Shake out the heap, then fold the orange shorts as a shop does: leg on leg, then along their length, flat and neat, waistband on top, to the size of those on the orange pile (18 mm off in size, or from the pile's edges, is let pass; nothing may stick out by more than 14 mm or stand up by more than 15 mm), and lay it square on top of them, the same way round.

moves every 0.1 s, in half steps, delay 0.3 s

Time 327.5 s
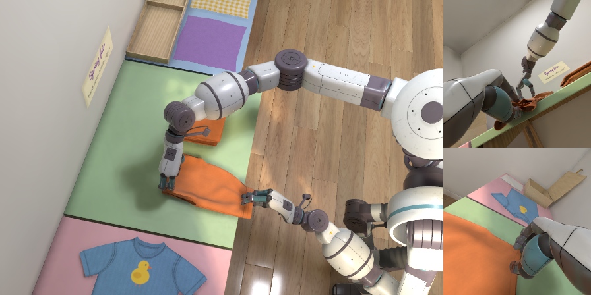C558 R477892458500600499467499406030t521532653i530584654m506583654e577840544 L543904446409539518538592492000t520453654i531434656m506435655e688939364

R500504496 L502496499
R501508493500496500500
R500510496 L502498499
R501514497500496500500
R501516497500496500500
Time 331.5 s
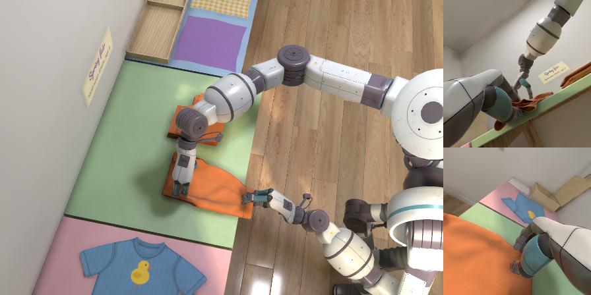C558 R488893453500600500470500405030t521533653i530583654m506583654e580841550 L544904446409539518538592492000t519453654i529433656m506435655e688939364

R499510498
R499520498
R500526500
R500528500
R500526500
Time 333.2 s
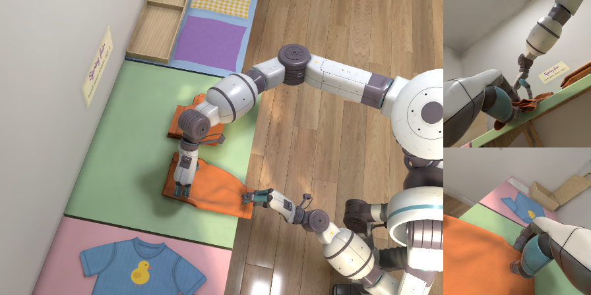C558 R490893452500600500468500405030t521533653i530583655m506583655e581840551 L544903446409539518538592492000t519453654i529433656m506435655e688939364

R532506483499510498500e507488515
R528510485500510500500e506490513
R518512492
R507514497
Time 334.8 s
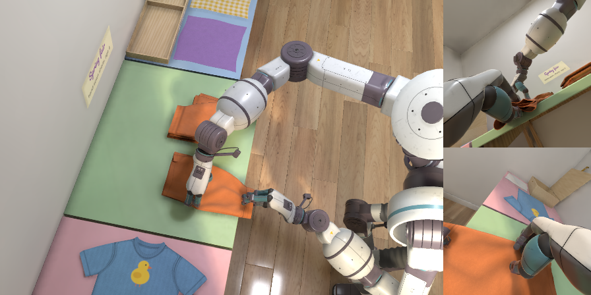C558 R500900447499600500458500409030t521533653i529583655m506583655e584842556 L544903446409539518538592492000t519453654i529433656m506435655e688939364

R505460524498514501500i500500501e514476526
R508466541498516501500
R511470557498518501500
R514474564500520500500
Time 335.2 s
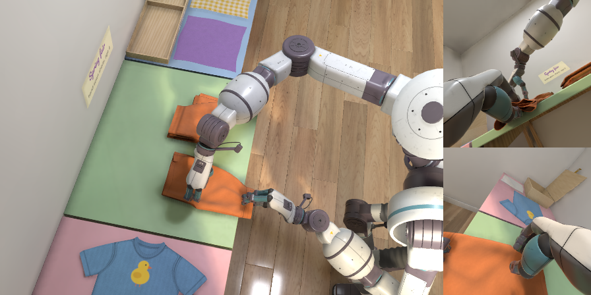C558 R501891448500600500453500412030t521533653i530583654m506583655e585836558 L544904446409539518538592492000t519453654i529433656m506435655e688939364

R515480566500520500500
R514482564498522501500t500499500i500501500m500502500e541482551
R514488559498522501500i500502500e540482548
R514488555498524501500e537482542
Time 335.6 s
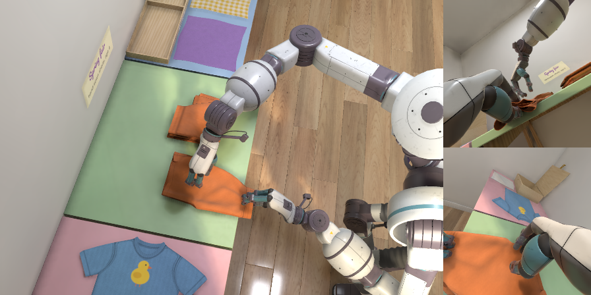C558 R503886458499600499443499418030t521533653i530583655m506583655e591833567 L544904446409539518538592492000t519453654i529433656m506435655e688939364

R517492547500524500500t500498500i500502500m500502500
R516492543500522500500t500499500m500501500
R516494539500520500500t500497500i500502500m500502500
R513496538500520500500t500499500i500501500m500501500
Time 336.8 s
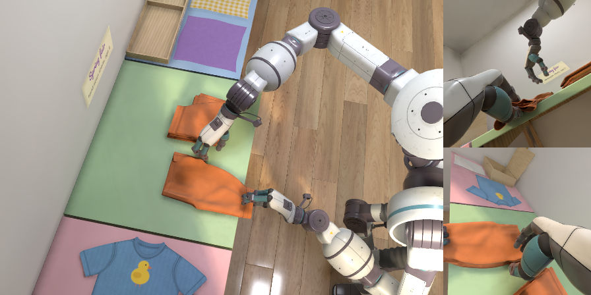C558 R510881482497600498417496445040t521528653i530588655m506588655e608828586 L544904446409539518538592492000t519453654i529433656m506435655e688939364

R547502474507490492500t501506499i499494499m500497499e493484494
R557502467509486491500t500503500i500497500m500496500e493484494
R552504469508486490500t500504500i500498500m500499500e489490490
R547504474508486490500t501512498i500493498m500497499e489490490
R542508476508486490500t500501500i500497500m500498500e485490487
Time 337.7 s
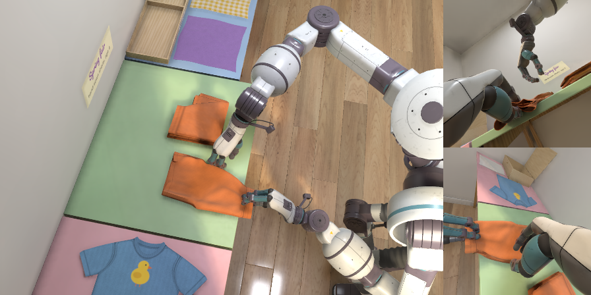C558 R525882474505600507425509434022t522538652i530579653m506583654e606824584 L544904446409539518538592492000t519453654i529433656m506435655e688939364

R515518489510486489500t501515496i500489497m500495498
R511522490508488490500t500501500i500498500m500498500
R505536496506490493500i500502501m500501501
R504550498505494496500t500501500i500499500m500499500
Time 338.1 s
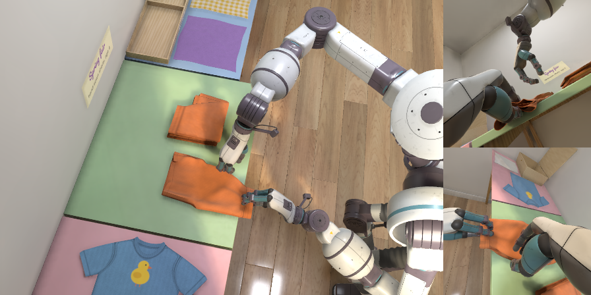C558 R531885471511598514433518428020t521538653i530577654m506578654e602824581 L544903446409539517538592492000t519453654i529433656m506435655e687940364

R503548501503496497500t500497501i500501500m500499500e495516494
R503534503t500499500m500499500e499508498
R503524505t500506498i500496499m500498499
R505526506t500499501i500501501m500500501
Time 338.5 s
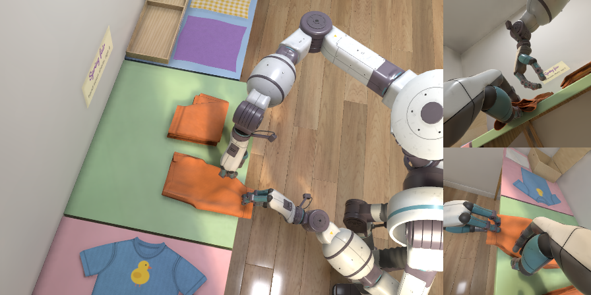C558 R533890470515597519439525424015t521541652i530575654m506577654e599826578 L544903446409539518538592492000t519453654i529433656m506435655e687940364

R503520505t500501500i500501500m500499500
R502516504t501506499i500497499m500497499
Rt500499500i500500501m500499500
R500498500t500504500i500497500m500499500
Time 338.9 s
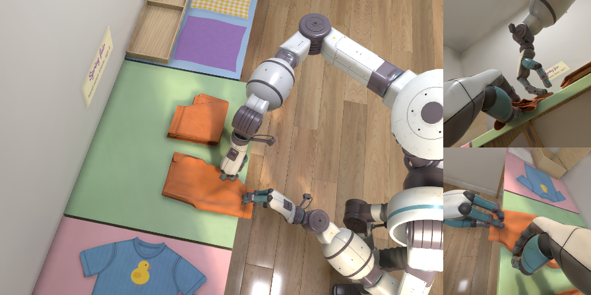C558 R534898471516597520440526424009t522544651i530572653m506575654e599828578 L544904446409539518538592492000t519453654i529433656m506435655e688939364

R500476500500498500500t499495502i500503501m500501501
R496456502500496500500
R484458508500490500500
R471476513500484500500e492488493
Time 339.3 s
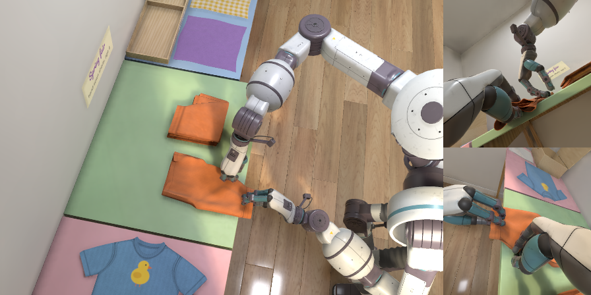C558 R534900472516597520440526424008t522545652i530572654m506574654e600830578 L544904446409539518538592492000t519453654i529433656m506435655e688939364

R461490516500482500500e492494493
R457494517500482500500e491498491
R460498518500482500500
R462504518500482500500
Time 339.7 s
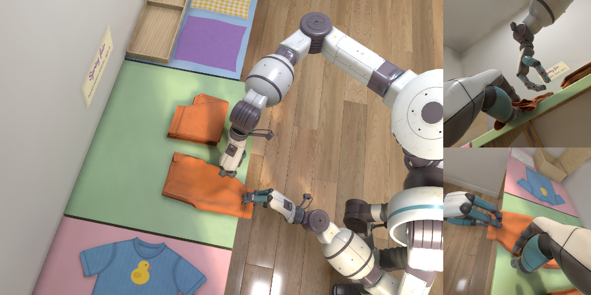C558 R531893473515597521445526420012t521542653i530574655m506574654e599827578 L544903446409539518538592492000t519453654i529433656m506435655e688939364

R464508517500482500500
R466512513500484500500
R479518512500490500500
R493522508
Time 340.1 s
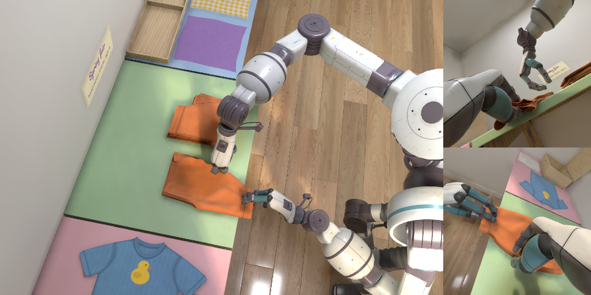C558 R523892477512597523456526414012t521542653i530574655m506574654e597827575 L544903446409539518538592492000t519453654i529433656m506435655e688939364

R502524508
R503524505
R503522505e501502502
R502516504
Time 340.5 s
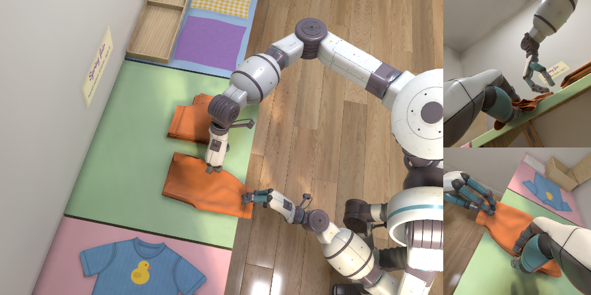C558 R518896479510597523463525411012t521542653i530574655m506574654e596830574 L544904446410539518538592492000t519453654i529433656m506435655e688939364

hold
R500500500
R500482500
R498464501i500501500
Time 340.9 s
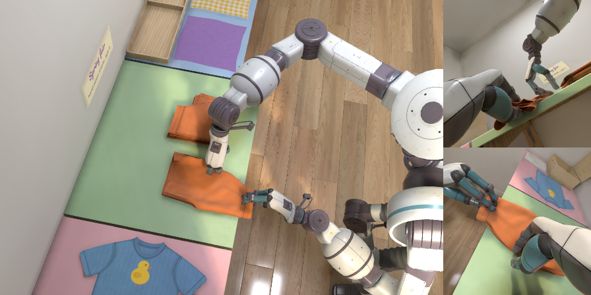C558 R518900480510597523463526411012t521542653i530574655m506574654e597831574 L544904446410539518538592492000t519453654i529433656m506435655e688940364

R488462503500498500500
R477474508
R462484513
R452490516
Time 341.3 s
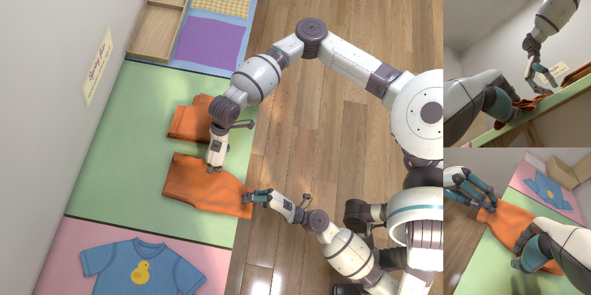C558 R518897480510597523463525411012t521542653i530574655m506574654e597830575 L544904446409539518538592492000t519453654i529433656m506435655e687940364

R450496516e481494478
R454502515503498501500
R454506515
R458512513
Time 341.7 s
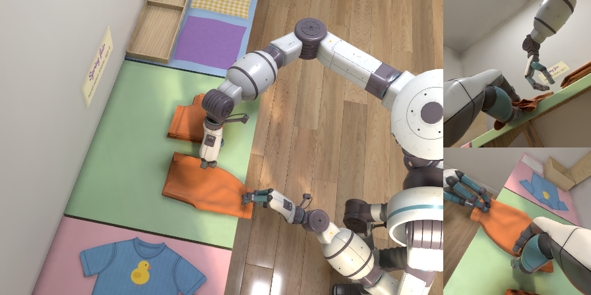C558 R512892483510597523464525410013t521541654i530575655m506574654e594829572 L544904446409539517538592492000t519453654i529433656m506435655e688940364

R474518510
R491522509
R503526505
R503524505
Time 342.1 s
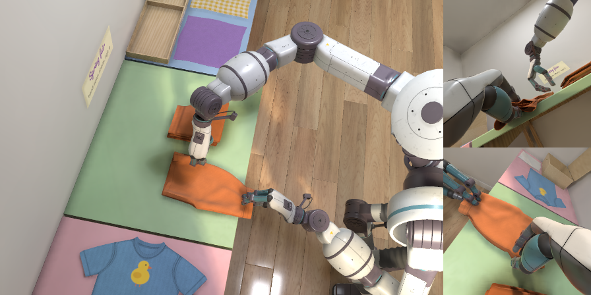C558 R502893485510597524465526410013t521541654i530575655m506574654e591830568 L544904446409539517538592492000t519453654i529433656m506435655e688939364

R502522504
R502516504
hold
R501500502
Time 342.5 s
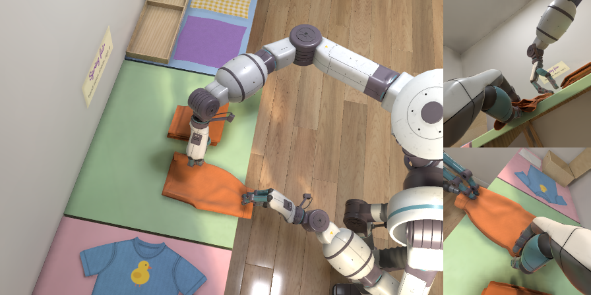C558 R501898487510597524464526410013t521541654i530575655m506574654e591833568 L544903446409539518538592492000t519453654i529433656m506435655e688939364

R501484502m500501500e501486502
R498466501e501480502
R490462502500498500500e497478497
R480474505
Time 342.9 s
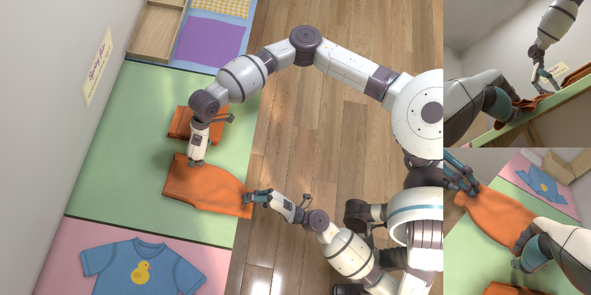C558 R501900487509597524464526410012t521541654i530575654m506574654e591833568 L544903446409539518538592492000t519453654i529433656m506435655e688939364

R465486510500498500500
R455490512500498500500
R453496513500496500500
R455500512
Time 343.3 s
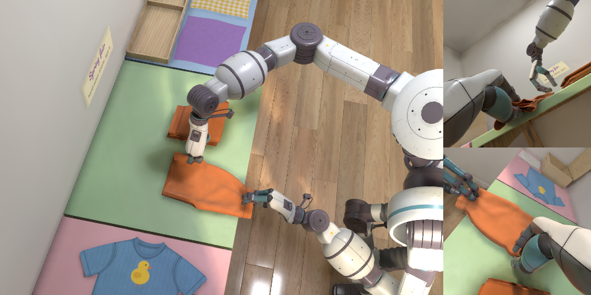C558 R500894488509597524465526410013t521541654i530575654m506575654e590830567 L544904446409539518538592492000t519453654i529433656m506435655e688939364

R459506510500498500500
R461512511500498500500e479500470
R475518507
R490522507
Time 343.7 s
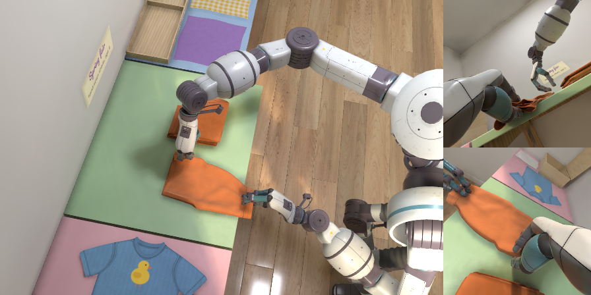C558 R491892490509597524467526409013t521541654i530575654m506575654e586831562 L544904446409539517538592492000t519453654i529433656m506435655e688939364

R503526505
R503526507
R503520505
R502516504
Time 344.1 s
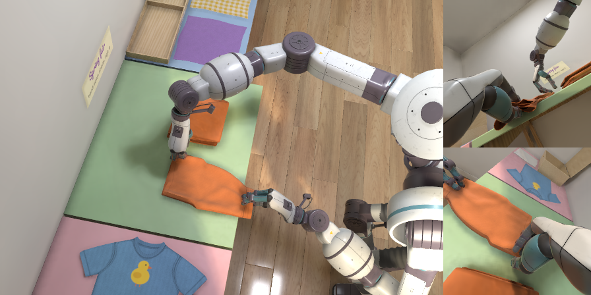C558 R485896492509597524468525409013t521541654i530575654m506575654e584832557 L544904446409539518538592492000t519453654i529433656m506435655e688939364

hold
hold
hold
R500486500
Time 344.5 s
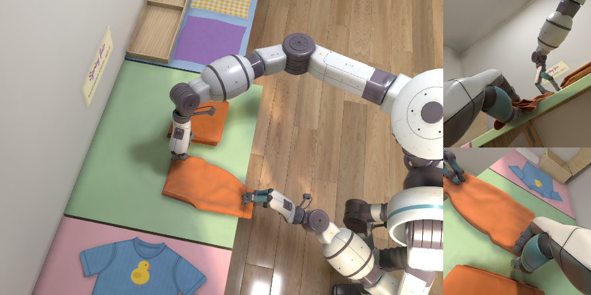C558 R486900493509597524468525409013t521541654i530575654m506575654e584834558 L544904446409539518538592492000t519453654i529433656m506435655e688939364

R501464502t500499500m500501501
R501450502
R501448502496498502500t500498500i500501500m500501500e501474506
R503452505491496504500i500502500m500502500
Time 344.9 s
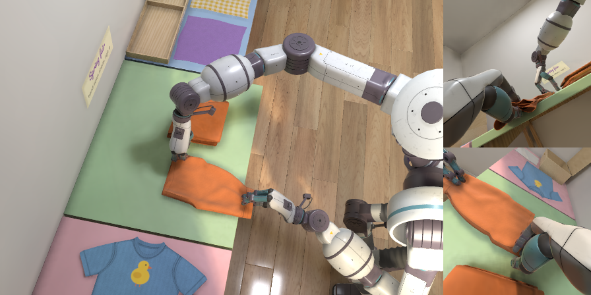C558 R486898493509597524468525409013t521541654i530575654m506575654e585834558 L544904446410539518538592492000t519453654i529433656m506435655e688939364

R506454513486496504500i500501500m500501500
R511460519486496502500t500497500i500503500m500503500
R514462526485496505500t500499500i500501500m500501500
R521468530485496505500t500496500i500504500m500504500
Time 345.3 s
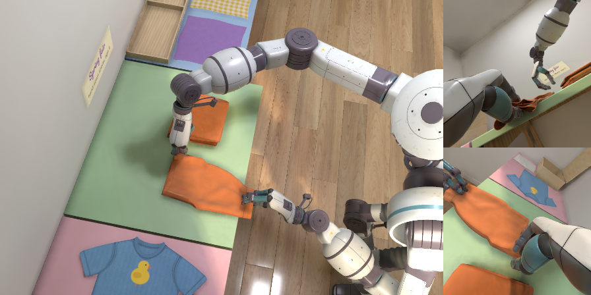C558 R486889493507597522469523408016t521540654i530576654m506576655e585830560 L544904446409539518538592492000t519453654i529433656m506435655e688939364

R523472536485496505500t501499500i500501500m500501500
R523478536486496502500t501496500i500504500m500504500e534504540
R521484536487498501500t500499500i500501500m500501500
R522492534489498501500t500497500i500503500m500503500
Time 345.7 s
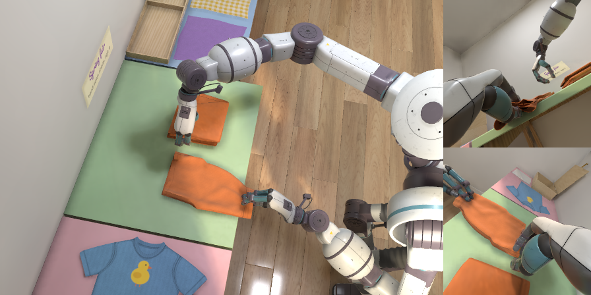C558 R489880498502599510471510405022t521537654i530579654m506580655e591830568 L544903446410539518538592492000t519453654i529433656m506435655e688939364

R520498528490498502500i500502500
R511500519
hold
hold
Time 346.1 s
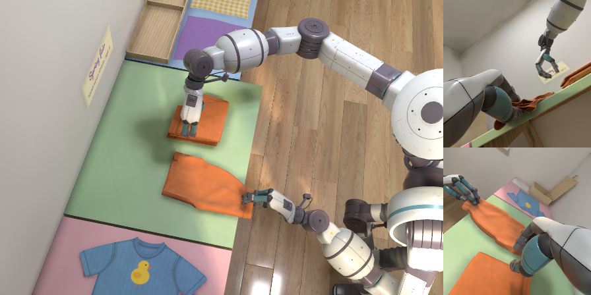C558 R494878505500600502473502404027t521534654i530582654m506582655e598832576 L544904446410539518538592492000t519453654i529433656m506435655e688939364

hold
hold
L496494500500500496500
L492488502498500492500
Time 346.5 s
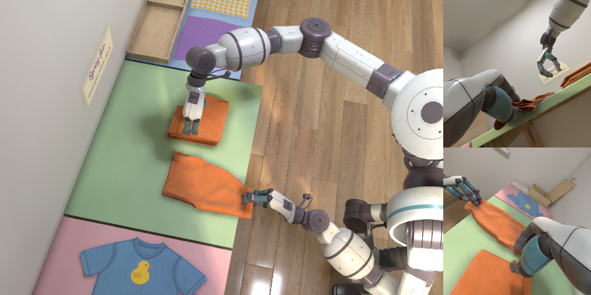C558 R495878507500600500473500404029t521533654i530583654m506583655e600833578 L544904446409539518538592492000t519453654i529433656m506435655e688939364

L487482501499500489500
L486482504499500487500
L486480504499500487500
L486480504496502486500
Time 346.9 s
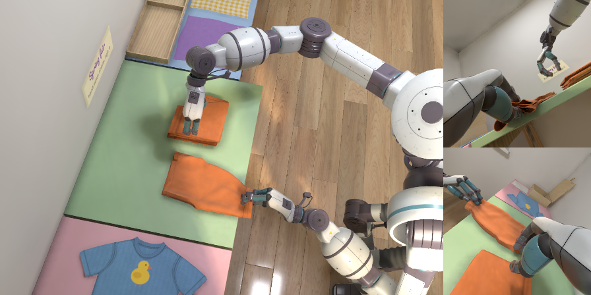C558 R495877507500600500473500404029t521533654i530583654m506583655e600833578 L543902446411542517541591492000t519453654i529434656m506435655e685939363

L486480502496502486500
L484478503498500486500
L484476503497500484500
L482476504497500484500
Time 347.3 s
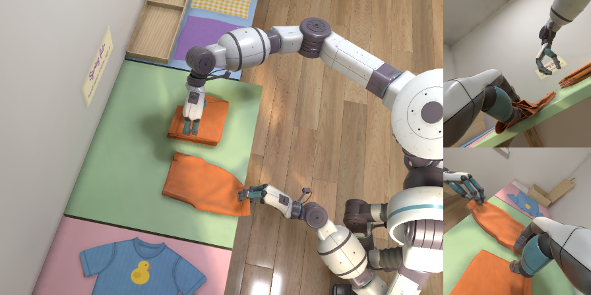C558 R495878507500600500473500404029t521533654i530583654m506583655e600833578 L540899447414549517548587491000t519453654i529434656m506435655e674940359

L482474504497500484500
L480474505496500482500
L480472505496500482500
L478472506496500482500e418492514
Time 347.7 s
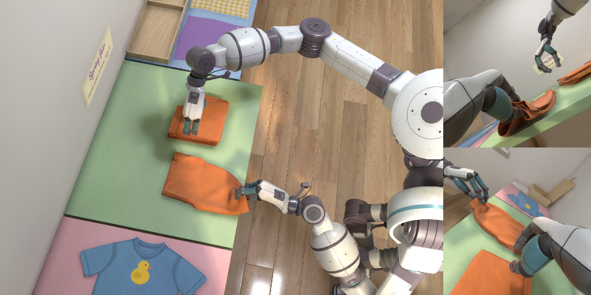C558 R495878507500600500473500404029t521533654i530583654m506583655e600833578 L537894447421559516558581489000t519453654i529434656m506435655e661940357

L478472506496500482500e416490519
L476472505495502480500e417490525
L476472505497502479500e419488535
L474470505497500479500e418484538
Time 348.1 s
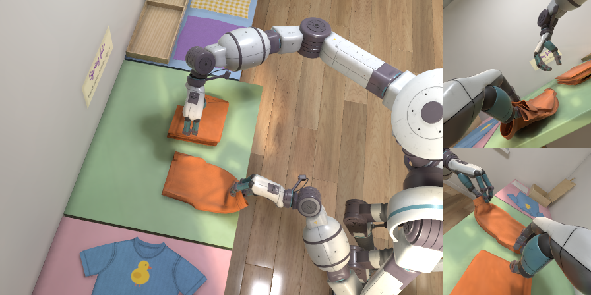C558 R495877507500600500473500404029t521533654i530583654m506583655e600833578 L533889448428568514567573487000t519453654i529434656m506435655e646939360

L474470505495500480500
L472468506495500480500
L469468505495500480500
L468468506497500479500
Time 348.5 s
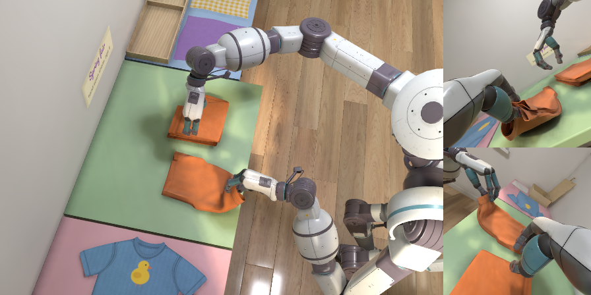C558 R495877507500600500473500404029t521533654i530583654m506583655e600833578 L528884449438578512576563485000t519453654i529434656m506435655e629937366

L468468506497500479500
L466468507495500480500e418462542
L466468507495500480500e411450521
L464470508494500478500e408442505
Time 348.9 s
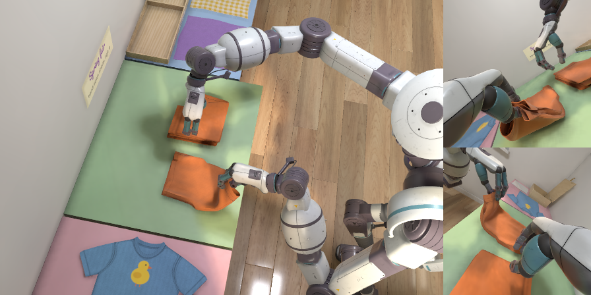C558 R495878507500600500473500404029t521533654i530583654m506583655e600833578 L522878450450586510584551484000t519453654i529434656m506435655e613932375

L463474506494500478500e419444511
L463476506496500478500e432450525
L464478508496500478500e433448518
L462478509496500478500e431438503
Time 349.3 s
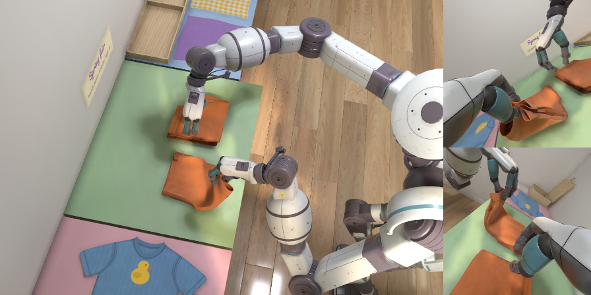C558 R495877507500600500473500404029t521533654i530583654m506583655e600833578 L515873451463593507591538482000t519453654i529434656m506435655e596923380

L461480507496500478500e435440503
L459480508496500478500e441440505
L459484508496500478500e445438501
L459486508496500478500e452442507
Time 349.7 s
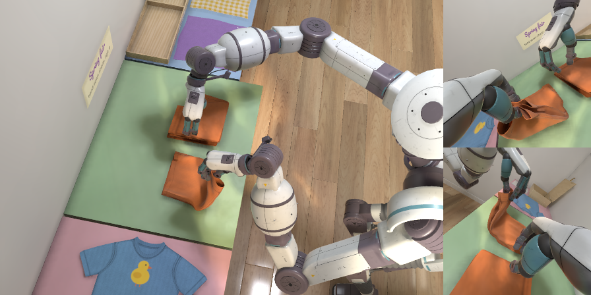C558 R495878507500600500473500404029t521533654i530583654m506583655e600833578 L508869453478597504596522481000t519453654i529434656m506435655e582911383

L460492505497500479500e461454516
L459496508497500479500e463454510
L458504509495500480500e465450496
L456508509496500482500e470454501
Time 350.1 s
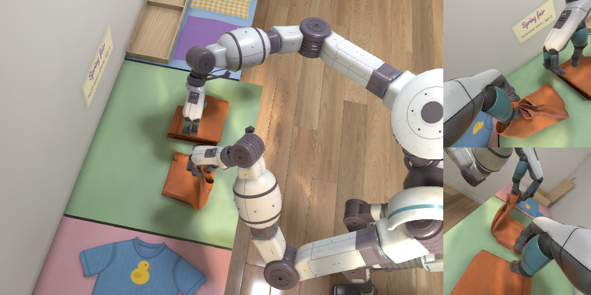C558 R495877507500600500473500404029t521533654i530583654m506583655e600833578 L502866454492600501598508481000t519453654i529434656m506435655e571899384

L457514507498500481500e478466510
L458518509499500483500e478466506
L458520509497500484500e477460497
L459522508497500484500e478462501
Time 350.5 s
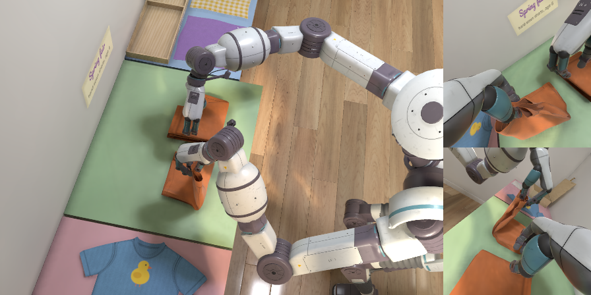C558 R495878507500600500473500404029t521533654i530583654m506583655e600833578 L493867456508600498598492481000t519453654i529434656m506435655e564889385

L459522506498500486500
L463522506499500487500
L478514504
hold
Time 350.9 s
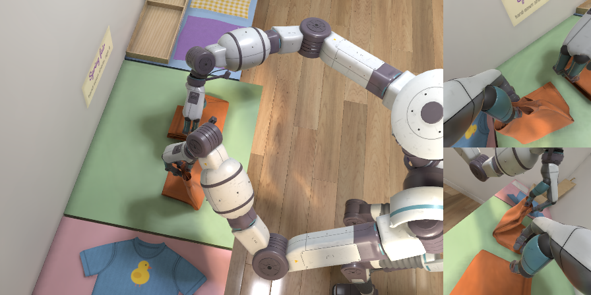C558 R495877507500600500473500404029t521533654i530583654m506583655e600833578 L485871457521598496596478482000t519453654i529434656m506435655e559882387

L500500500500500500500
hold
hold
L501500502501500502500
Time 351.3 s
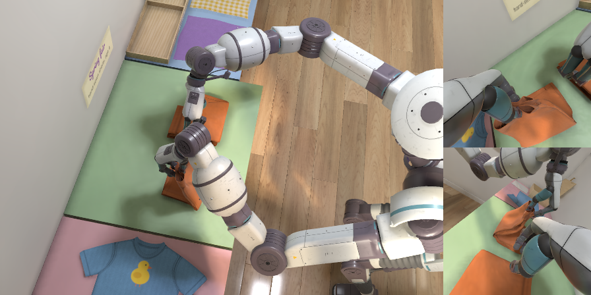C558 R495878507500600500473500404029t521533654i530583654m506583655e600833578 L481874458526597495595474482000t519453654i529434656m506435655e558879389

hold
hold
hold
L492504502499500498500e495490498
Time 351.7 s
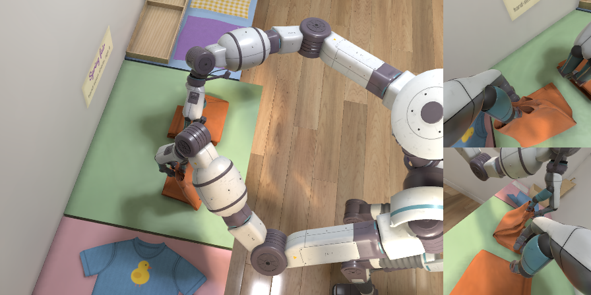C558 R495878507500600500473500404029t521533654i530583654m506583655e600833578 L481874458526597495595474482000t519453654i529434656m506435655e558879389

L486508502498500496500e491482495
R500500500 L481510502499500494500e489476494
L479514503499498494500e489478496
L478516504499498494500e491482504
L476516505499500494500e491482509
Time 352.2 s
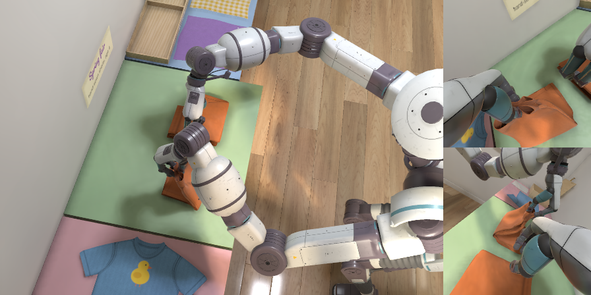C558 R495878507500600500473500404029t521533654i530583654m506583655e600833578 L480875458526596495595473482000t519453654i529434656m506435655e557877389

L476518505498500492500e491476504
L476522505498500492500e488470497
L475520503498500492500e488472503
L476524505500500491500e492480510
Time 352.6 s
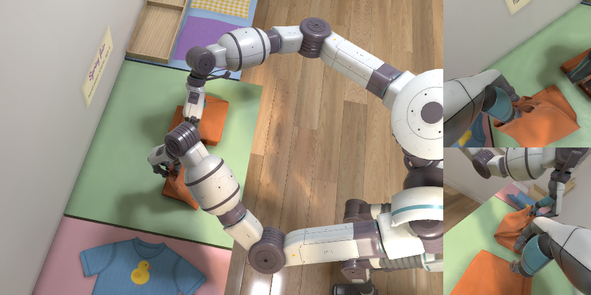C558 R495878507500600500473500404029t521533654i530583654m506583655e600833578 L476877459530595494594469483000t519453654i529434656m506435655e555873389

L477524506500500491500e492476510
L478526506498500490500e490470507
L479524503498500490500e490470511
L479526503498500492500e490470511
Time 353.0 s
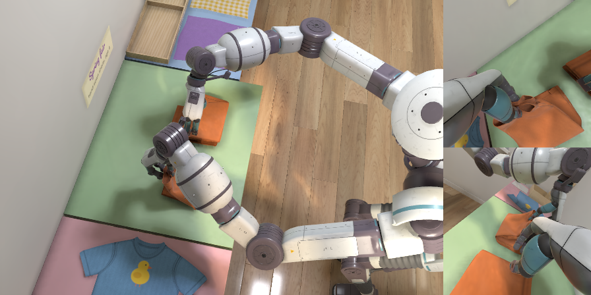C558 R495878507500600500473500404029t521533654i530583654m506583655e600833578 L471882460538592493591462483000t519453654i529434656m506435655e552867390

L480526505498500492500e491468509
L480526505498500492500e491464509
L482526504500500491500e492470512
L483522501499498494500e494474516
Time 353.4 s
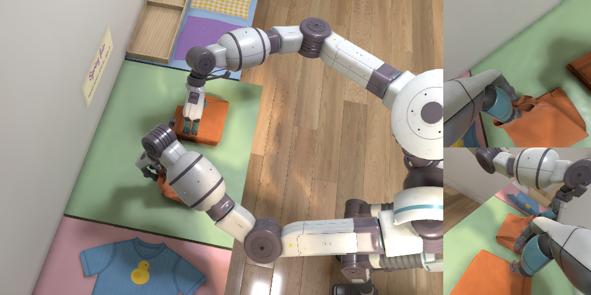C558 R495877507500600500473500404029t521533654i530583654m506583655e600833578 L467887461544589491588455484000t519453654i529434655m506435655e550861393

L486522502499498494500e497482521
L486520504500500496500
L490520502500500496500
L492514502498500496500
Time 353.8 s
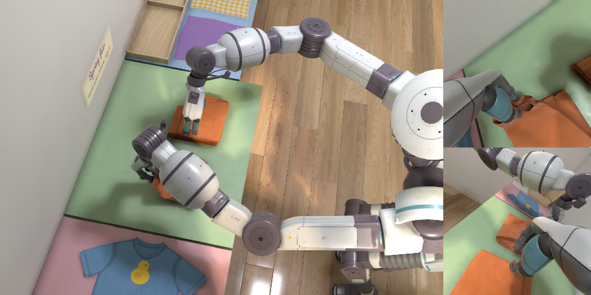C558 R495878507500600500473500404029t521533654i530583654m506583655e600833578 L463893461550586491585449485000t519453654i529434655m506435655e549854396

L495508503
hold
L499502498
hold
